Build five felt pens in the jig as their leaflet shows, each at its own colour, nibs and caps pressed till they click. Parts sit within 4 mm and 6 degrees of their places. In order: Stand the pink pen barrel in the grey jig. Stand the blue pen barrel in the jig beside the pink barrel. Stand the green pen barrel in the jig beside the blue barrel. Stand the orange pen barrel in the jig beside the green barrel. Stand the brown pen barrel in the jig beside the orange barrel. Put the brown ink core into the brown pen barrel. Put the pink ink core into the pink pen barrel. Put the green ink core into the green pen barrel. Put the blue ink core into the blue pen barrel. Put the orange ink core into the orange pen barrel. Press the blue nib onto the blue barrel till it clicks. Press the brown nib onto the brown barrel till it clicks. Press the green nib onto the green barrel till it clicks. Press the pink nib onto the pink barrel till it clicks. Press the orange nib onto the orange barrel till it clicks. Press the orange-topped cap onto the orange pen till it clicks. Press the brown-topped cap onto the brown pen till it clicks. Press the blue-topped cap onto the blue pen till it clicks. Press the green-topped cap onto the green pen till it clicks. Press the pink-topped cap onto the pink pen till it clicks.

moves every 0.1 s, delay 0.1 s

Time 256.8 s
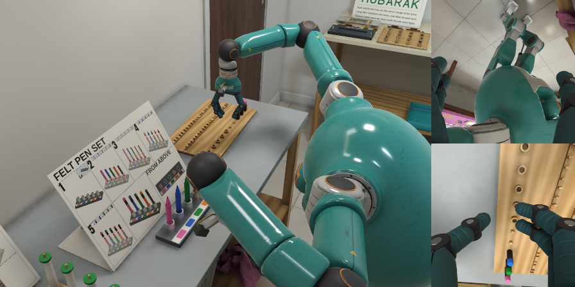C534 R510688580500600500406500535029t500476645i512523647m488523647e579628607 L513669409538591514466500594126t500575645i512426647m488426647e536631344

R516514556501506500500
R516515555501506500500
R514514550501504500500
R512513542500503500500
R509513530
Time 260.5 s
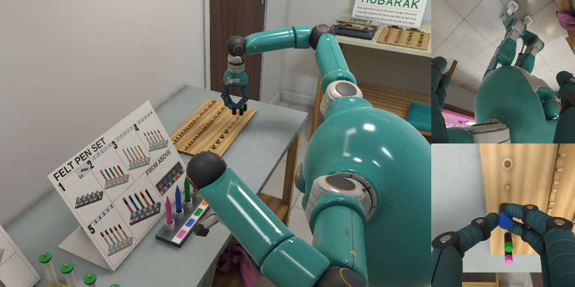C534 R516694604499600501409499542006t500488644i512511645m488511646e590631608 L513669409538591514466500594126t500575645i512426647m488426647e536631344

R480483443499491500500
R480483443500491500500e466488491
R480483443500490500500e462486487
R480483443500490500500e460487484
R481484444499490500500e459489481
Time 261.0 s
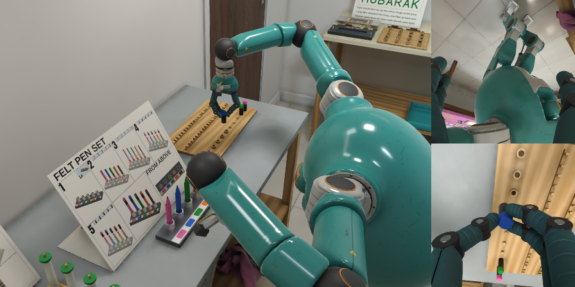C534 R504685573499600501403499525006t500488644i512511645m488511646e572626604 L513669409538591514466500594126t500575645i512426647m488426647e536631344

R481483444499489500500e459488477
R480483443500489500500e459487473
R480483443500489500500e459487468
R480483443499489500500e462488465
R480484443499489501500e464490462
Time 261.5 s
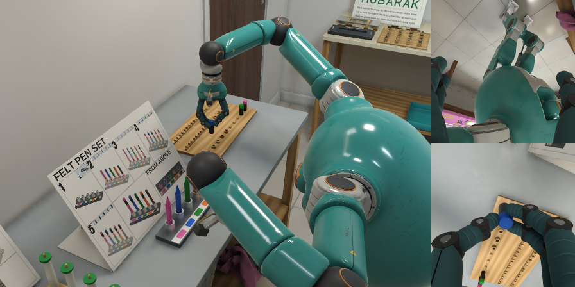C534 R493675541500600501400500505006t500488644i512511645m488511646e549619591 L513669409538591514466500594126t500575645i512426647m488426647e536631344

R480483443500490501500e466491459
R480483444500490500500e468492455
R480483443499490500500e472492452
R480484443499491501500e475494449
R479484443500491501500e479495445
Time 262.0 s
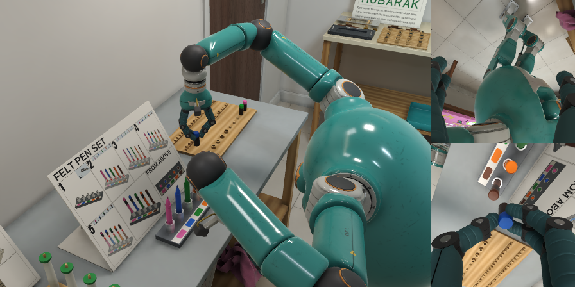C534 R481666510500600500401500485006t500488644i512511645m488511646e530614566 L513669409538591514466501594126t500575645i512426647m488426647e536631344

R480490443500492501500
R481497445500493501500
R485514457500495501500
R490528471499496501500
R494531486
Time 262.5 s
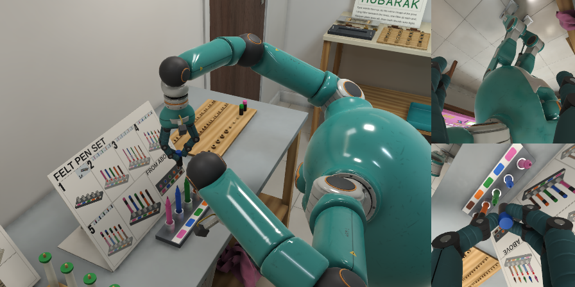C534 R471664481499600500404500472006t500488644i512511645m488511646e519615537 L513669409538591514466500594126t500575645i512426647m488426647e536631344

R498525496
R500514501500500500500
hold
R500500500
hold
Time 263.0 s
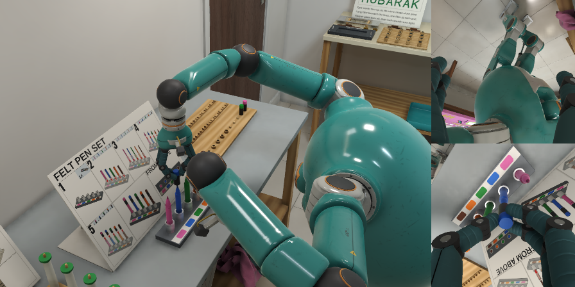C534 R469674477499600500405499470006t500488644i512511645m488511646e516621535 L513669409538591514466500594126t500575645i512426647m488426647e536631344

Rt500517492i500486494m500485494
R500502501499500501500t500518491i500484493m500484493
R501504501498500502500
R501507501
R500510501
R500512500e500501501
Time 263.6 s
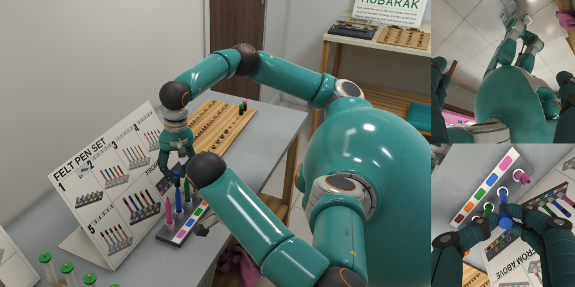C534 R469677478497600498405497470005t500488644i512510645m488510646e516621538 L513669409538591514466500594126t500575645i512426647m488426647e536631344

R500511500e500501501
R500509500
R500508500t500519490
R500507500t500520489i500484492m500483492
R500506500i500483492
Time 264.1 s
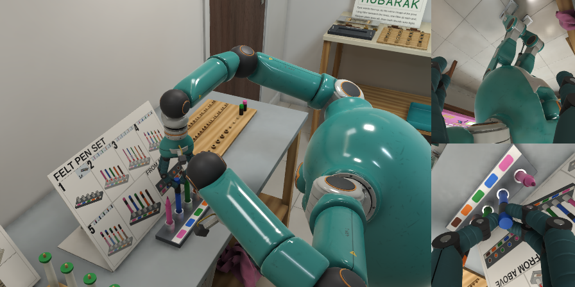C534 R469682478497600498405497470005t500488644i512510645m488510646e516623538 L513669409538591514466500594126t500575645i512426647m488426647e536631344

R500506500
R500507500
R500509500
R500510500
hold
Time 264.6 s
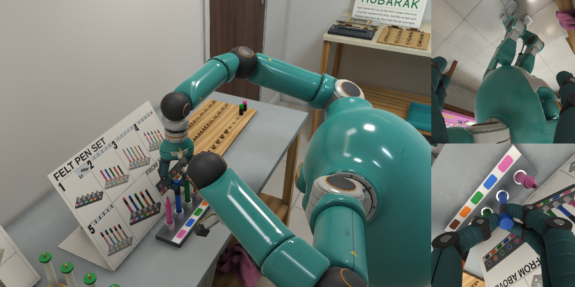C534 R469683478497600498405496470004t500489643i512511645m488510645e516624538 L513669409538591514466500594126t500575645i512426647m488426647e536631344

hold
R500505501
R500501501
R500497501
R500494500
R500494500
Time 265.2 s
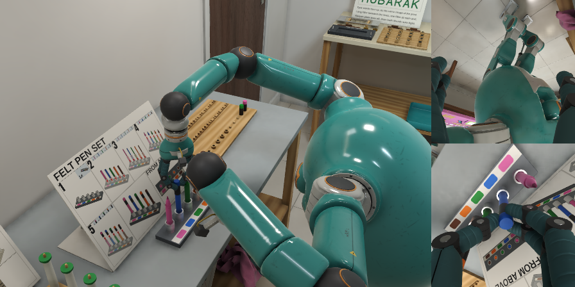C534 R469683478497600498405497470004t500489643i512510645m488510645e516624538 L513669409538591514466500594126t500575645i512426647m488426647e536631344

hold
hold
hold
R500502500
R500503500t500515493i500487494m500487494
R500503500t500505498i500495498m500495498
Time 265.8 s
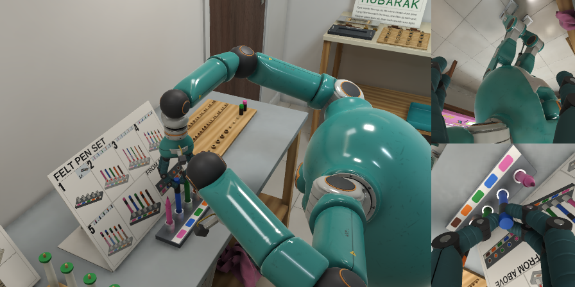C534 R469682478497600498405497470004t500489643i512510645m488510645e516623538 L513669409538591514466500594126t500575645i512426647m488426647e536631344

Rt500499500i500501500m500501500
Rt500498500i500502500m500502500
Rt500498500i500503500m500503500
Rt500497500i500504500m500504500
Rt500491500i500510500m500510500
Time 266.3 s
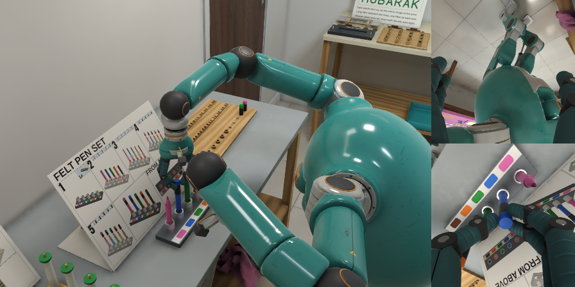C534 R469683478497600498405497470010t500486644i512513646m488513646e516624538 L513669409538591514466500594126t500575645i512426647m488426647e536631344

Rt500491501i500511501m500511501
Rt500494501i500507501m500507501
Rt500497501
R500498500
R501489500
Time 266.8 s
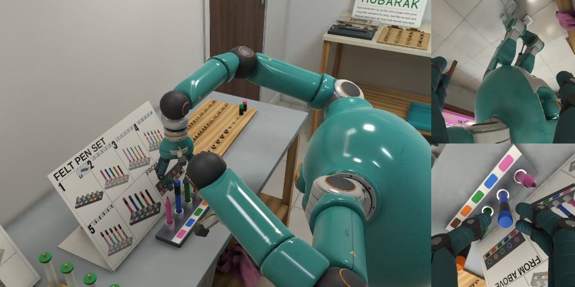C534 R469682478497600498405497470029t500477645i512523646m488523647e516624538 L513669409538591514466500594126t500575645i512426647m488426647e536631344

R501479502m500499500
R504473512500501500500
R508473524500503500500
R514482539500504500500e514485538
R518495550500505500500e517491550
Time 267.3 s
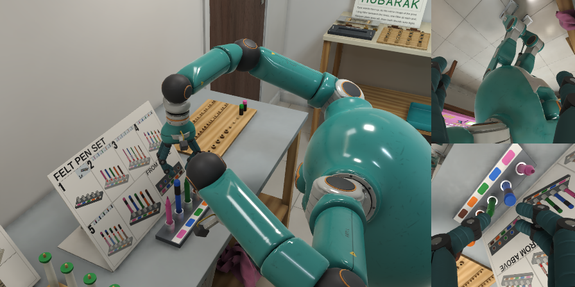C534 R471672483497600498404497472029t500476645i512523647m488522647e518619543 L513669409538591514466500594126t500575645i512426647m488426647e536631344

R520504555500507499500e520497554
R520509555501508499500e522501551
R521512555501508499500e525503549
R520512555500508499500e529504547
R520511555500509499500
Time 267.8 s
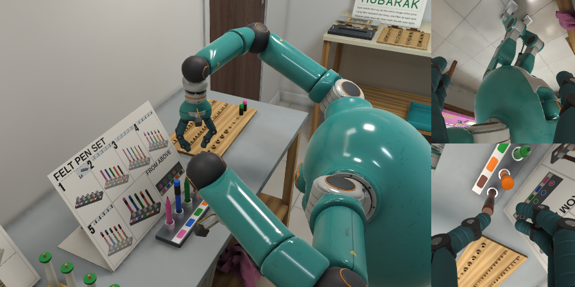C534 R482674512497600499401497485029t500476645i512523647m488522647e531617571 L513669409538591514466500594126t500575645i512426647m488426647e536631344

R520512555501509499500
R520512555501509499500
R520512554500510499500e538508534
R519511554500510499500e540507530
R519511554500510499500e540509526
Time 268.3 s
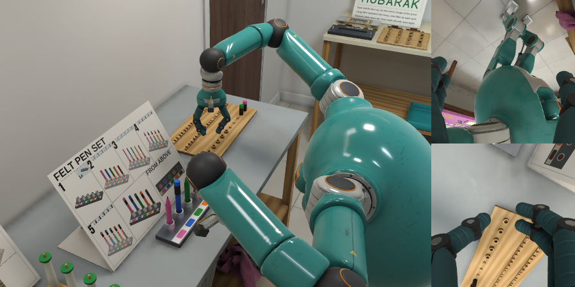C534 R494680542497600499400497502029t500476645i512523647m488522647e550621593 L513669409538591514466500594126t500575645i512426647m488426647e536631344

R520512555501510499500e541510523
R519511555501510499500e541510520
R519511554500510499500e541510517
R520511554500510499500
R519511555501509500500
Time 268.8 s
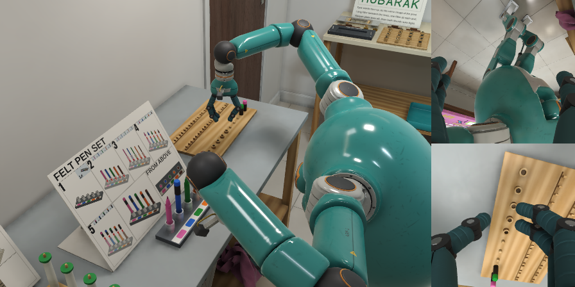C534 R505686572499600499402499521029t500476645i512523647m488522647e573626605 L513669409538591514466500594126t500575645i512426647m488426647e536631344

R519511555501509500500
R519512555501509499500
R519512554500508499500
R519512554500507500500
R519511553501506500500
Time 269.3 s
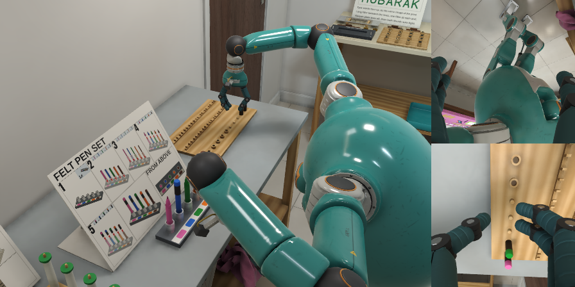C534 R517693602500600499407500538029t500476645i512523647m488522647e591631608 L513669409538591514466500594126t500575645i512426647m488426647e536631344

R517511548501505500500
R514512540501504500500
R510512529501503500500
R506512518500502500500
R503508508
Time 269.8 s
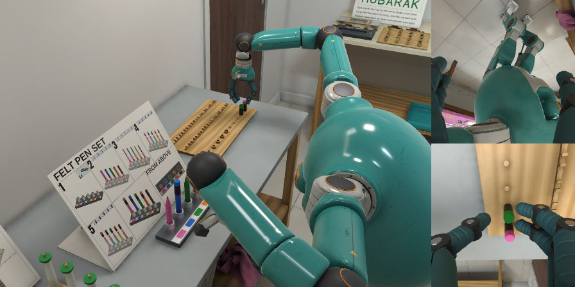C534 R526699626499600500411500546029t500476645i512523647m488522647e598633609 L513669409538591514466500594126t500575645i512426647m488426647e536631344

hold
R500499500
hold
hold
hold
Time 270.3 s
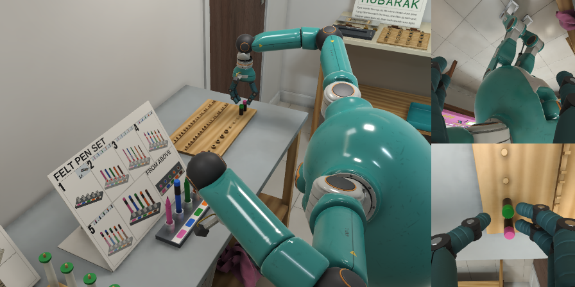C534 R527701628499600500411500546029t500476645i512523647m488522647e598633609 L513669409538591514466500594126t500575645i512426647m488426647e536631344

R499508502
R498516503501500499500
R499518502
R500514501
R500508500
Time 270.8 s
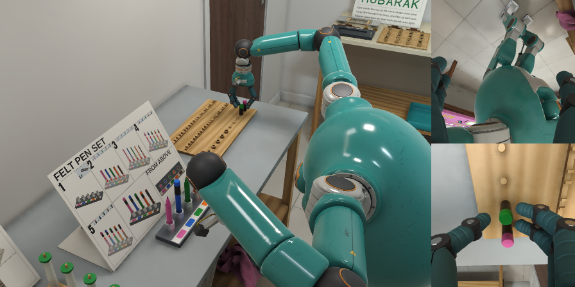C534 R526707629500600501411500546029t500476645i512523647m488522647e597634609 L513669409538591514466500594126t500575645i512426647m488426647e536631344

hold
hold
Rt500503500i500496500m500496500
Rt500511500i500488500m500488500
Rt500511500i500488500m500489500
Rt500502499i500498499m500497499
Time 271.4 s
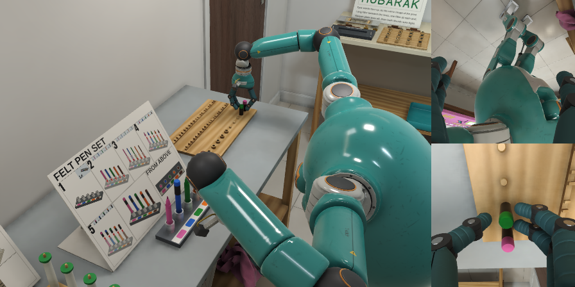C534 R526708629500600501411500546023t500479645i512520647m488519647e596634609 L513669409538591514466500594126t500575645i512426647m488426647e536631344

Rt500508497i500493497m500493497
Rt500515493i500489495m500488495
Rt500519492i500485495m500485494
Rt500516493
hold
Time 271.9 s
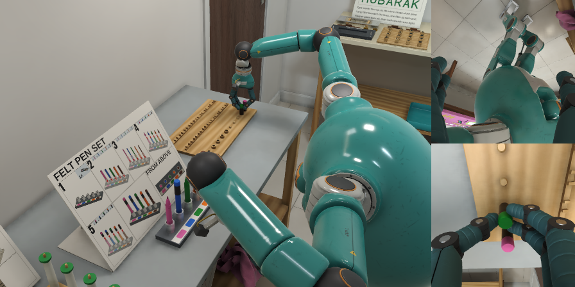C534 R526708629500600501411500546006t500488644i512512645m488511645e596634609 L513669409538591514466500594126t500575645i512426647m488426647e536631344

hold
Rm500488495
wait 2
R500495500
R500489499
R499483496
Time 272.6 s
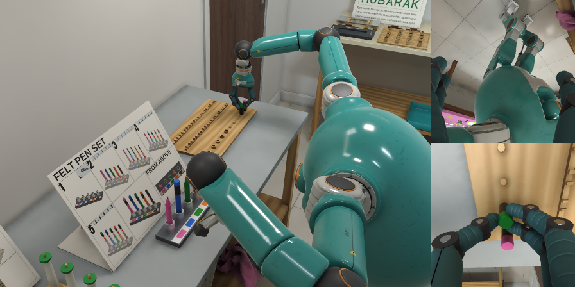C534 R526707629500600501411500546006t500488644i512512646m488510645e596634609 L513669409538591514466500594126t500575645i512426647m488426647e536631344

R496479489
R491478476500499500500
R487479464500498500500
R484481453499497500500
R482482447499496500500e483493498
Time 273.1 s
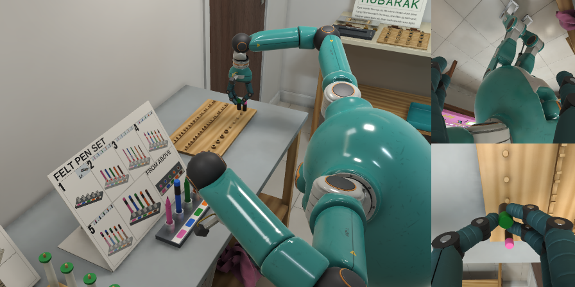C534 R522696616500600501410499544006t500488644i512512646m488510645e596633609 L513669409538591514466500594126t500575645i512426647m488426647e536631344

R481484445500496499500
R481484445500496500500
R482486445499496500500
R481485445499495500500
R481485444499495500500e464488490
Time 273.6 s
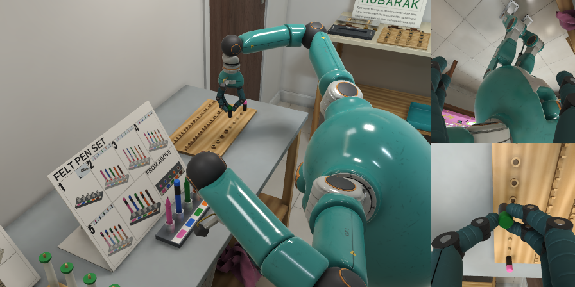C534 R511687586500600500407500537006t500488644i512512646m488510645e584629607 L513669409538591514466500594126t500575645i512426647m488426647e536631344

R481484444499495500500e463486487
R481484445500495500500e459487483
R481485445500494500500i500487494e458488480
R481485445499494500500e460487477
R481485445499495500500e461488474
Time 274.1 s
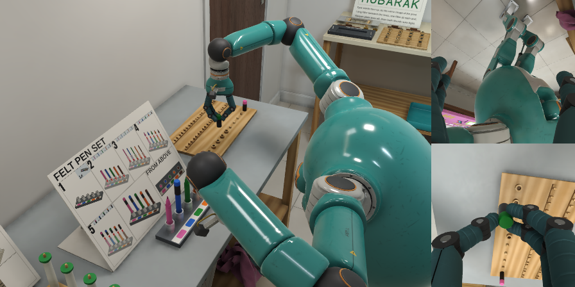C534 R499678556500600500404500527006t500488644i512512646m488510645e562622600 L513669409538591514466500594126t500575645i512426647m488426647e536631344

R480485445499495500500e461488469
R481485445500495500500e463488466
R481484445500495501500e465488462
R481484445499495501500e467489459
R481485445499495500500e469491456
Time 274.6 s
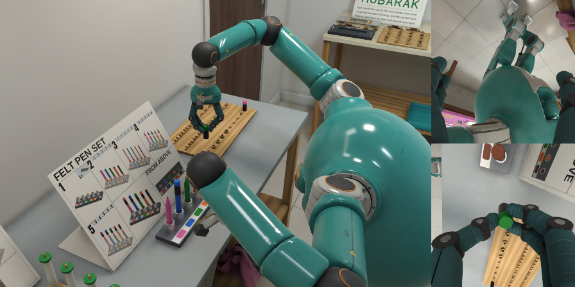C534 R488670525500600500402500518006t500488644i512511646m488510645e541616582 L513669409538591514466500594126t500575645i512426647m488426647e536631344

R480486445500496500500e472493453
R480489445500496501500e475495450
R481494446499497501500e478499451
R485506455499497501500e482503459
R489518467e486509472
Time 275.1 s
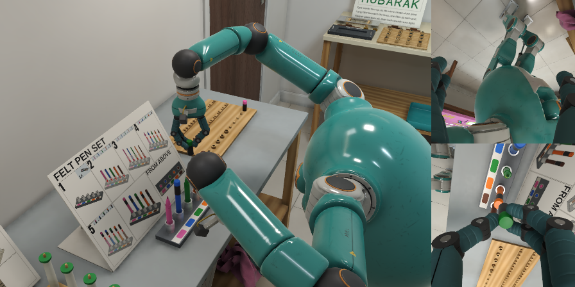C534 R477664495500600499401500511006t500488644i512511646m488510645e525612556 L513669409538591514466500594126t500575645i512426647m488426647e536631344

R494524483500499500500
R498522494
R500514499
hold
hold
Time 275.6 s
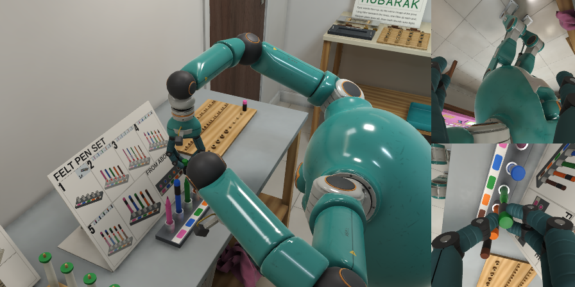C534 R475674489500600500400500509006t500488644i512511646m488510645e520617548 L513669409538591514466500594126t500575645i512426647m488426647e536631344

hold
R500501501t500518491i500484492m500486494
R501502501499500501500i500483492
R501506500t500519491m500485494
R500510500500500500500
R500512500
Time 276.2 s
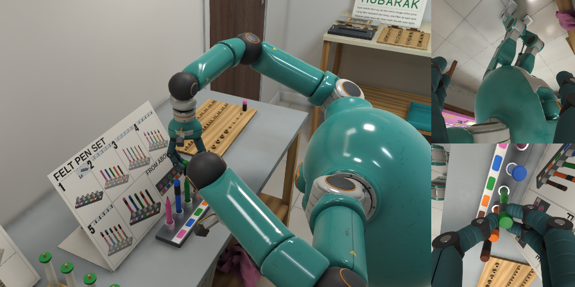C534 R475676489499600499400499509005t500488644i512511645m488510645e520618549 L513669409538591514466500594126t500575645i512426647m488426647e536631344

R500512500m500486494
R500510500
R500509500i500483492m500485493
R500507500t500520490i500482492
R500506500t500520489i500482491m500484493
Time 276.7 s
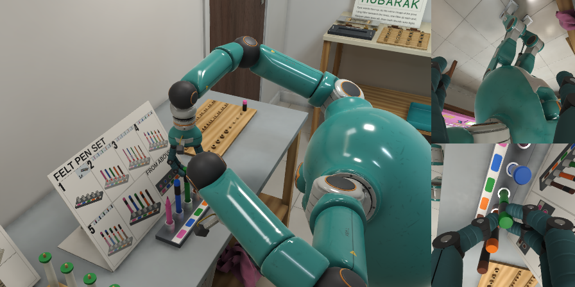C534 R475682489499600499400499509005t500488644i512511645m488510646e519620550 L513669409538591514466500594126t500575645i512426647m488426647e536631344

R500506500
R500506500
R500507500
R500509500
hold
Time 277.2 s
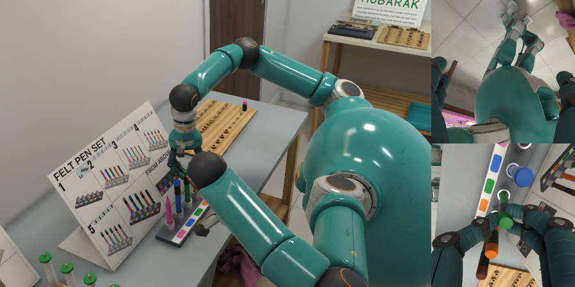C534 R475683489499600499400499509005t500489644i512511645m488510646e519622550 L513669409538591514466500594126t500575645i512426647m488426647e536631344

hold
R500504501
R500500501
R500496500
R500492500
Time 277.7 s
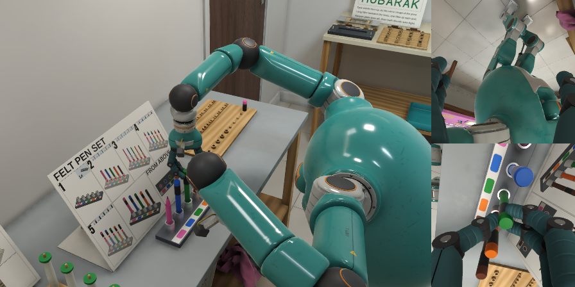C534 R475683489499600499400499509005t500489644i512511645m488510646e519622550 L513669409538591514466500594126t500575645i512426647m488426647e536631344

R501493500
hold
hold
hold
R500503500
R500505500t500515493i500487494m500487494
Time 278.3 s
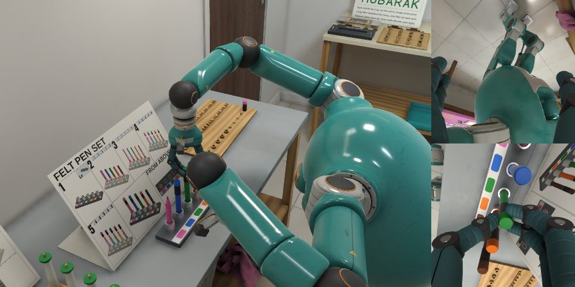C534 R475681489499600499400499509005t500489644i512511645m488510646e519621550 L513669409538591514466500594126t500575645i512426647m488426647e536631344

R500504500t500505498i500495498m500496498e500499499
Rt500499500i500501500m500501500
Rt500498500i500502500m500502500
Rt500497500i500503500m500503500
Rt500497500i500504500m500504500
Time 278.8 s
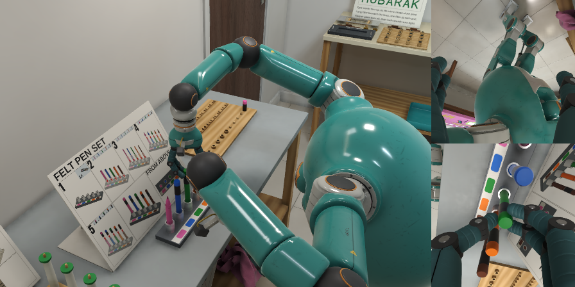C534 R475682489499600499400499509009t500486644i512513645m488512646e519621550 L513669409538591514466500594126t500575645i512426647m488426647e536631344

Rt500491500i500510500m500512500
Rt500491501i500509501
Rt500494501i500506501m500508501
Rm500503501
R500498500t500499500
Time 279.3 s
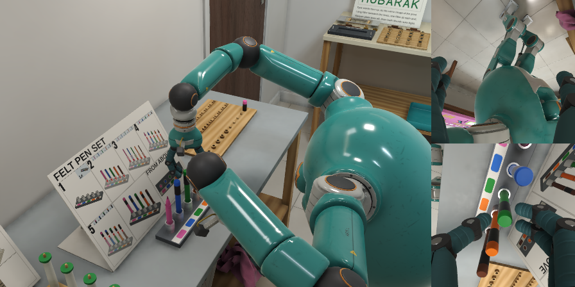C534 R475682489499600499400499509029t500477645i512522646m488523646e519621550 L513669409538591514466500594126t500575645i512426647m488426647e536631344

R500489501
R501479505m500499500
R507477519500502500500
R512481534500505500500
R516491548500508500500e521492542
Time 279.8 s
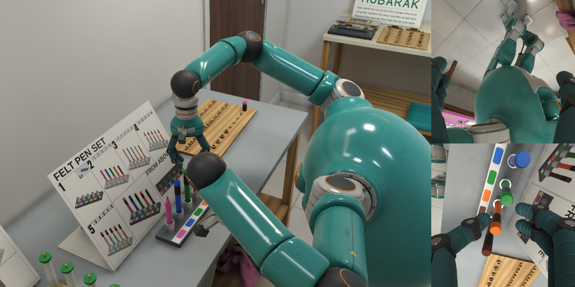C534 R477674494499600499401499511029t500476645i512522646m488523647e521617553 L513669409538591514466500594126t500575645i512426647m488426647e536631344

R519501555500510500500e527494548
R521507558500511499500
R521508558500512499500
R521510558501513499500
R520510558501514499500e538505540
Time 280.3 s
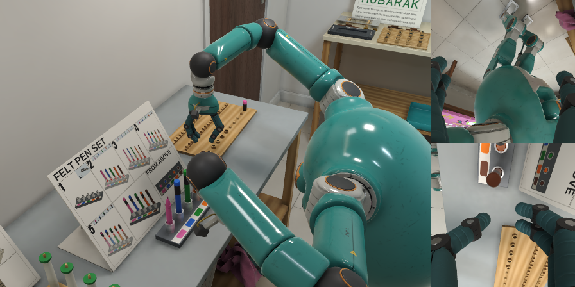C534 R488676525499600499405499531029t500476645i512522646m488523647e537616578 L513669409538591514466500594126t500575645i512426647m488426647e536631344

R520510558500515499500e540506536
R520509557500516500500e542508533
R520509558501516500500e542510529
R520509558501516499500e542511525
R520509557500516499500e542511521
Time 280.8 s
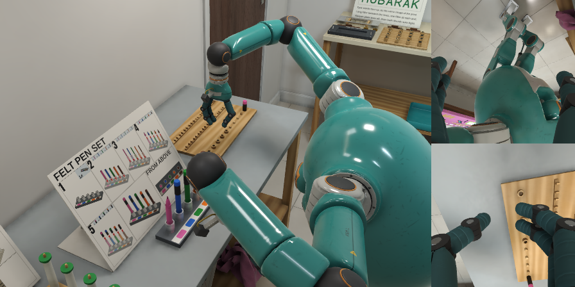C534 R500681557499600499418499558029t500476645i512522646m488523647e560621598 L513669409538591514466500594126t500575645i512426647m488426647e536631344

R520510557500516499500
R520509558501516500500
R520509558501516500500
R520509558501515500500
R520510558501514499500
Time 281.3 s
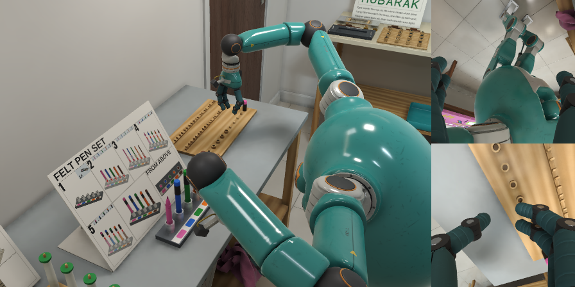C534 R512686588499600499439500580029t500476645i512523646m488523647e583628607 L513669409538591514466500594126t500575645i512426647m488426647e536631344

R520510558500514499500
R519510558500513500500
R519510557501512500500
R519511556501511500500
R517513550501509500500
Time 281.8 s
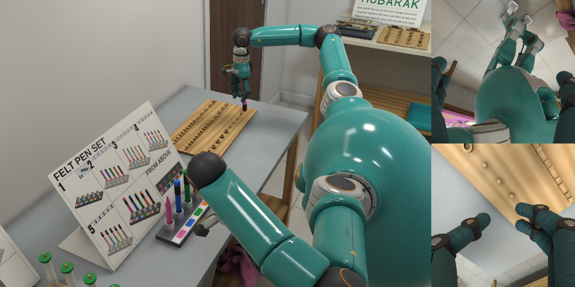C534 R524692620500600499461501592029t500476645i512523646m488523647e597632608 L513669409538591514466500594126t500575645i512426647m488426647e536631344

R515515542501507500500
R510518527501504500500
R504519514501502500500
R501512505
hold
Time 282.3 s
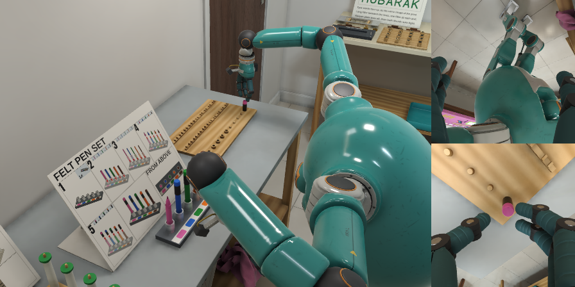C534 R530701636500600500470500595029t500476645i512523646m488523647e599633609 L513669409538591514466500594126t500575645i512426647m488426647e536631344

hold
R500507500
R499515501500500501500
R500517501
R500514501
